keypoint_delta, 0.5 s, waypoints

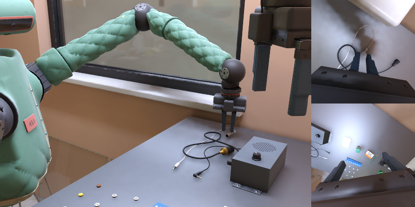R 176 123 435, 0 100 0, 9 0 -100, 110. L 262 425 1044, 0 100 0, 94 0 -34, 19. Camera 1361, 0 30 95, 100 0 0

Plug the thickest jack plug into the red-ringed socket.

R500500500499499499499499499 L468425479539500485460500514
